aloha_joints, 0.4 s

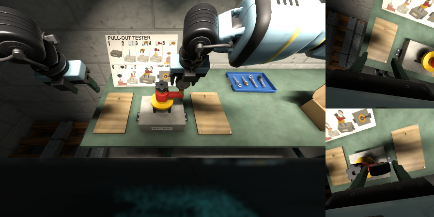R joints 122 27 -96 110 -96 84 85, 472 -77 251, 36 0 -93, -2 -100 -1, 70. L joints 129 62 -102 127 -94 84 69, 429 276 253, 33 3 -94, 8 -100 0, 68. Torso joints 487. Base. Head 0 53. Camera 127 0 542, 60 0 -80, 0 -100 0
[2.250, 1.084, -1.785, 2.211, -1.633, 1.459, 1.200, 0.62, 2.127, 0.472, -1.681, 1.925, -1.675, 1.461, 1.479, 0.63, 0.487, 0.000, 0.000, 0.000, 0.000, 0.926]

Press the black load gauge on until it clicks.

[2.248, 1.083, -1.785, 2.210, -1.634, 1.458, 1.201, 0.62, 2.205, 0.479, -1.634, 1.884, -1.578, 1.513, 1.423, 0.63, 0.488, 0.000, 0.000, 0.000, 0.000, 0.926]
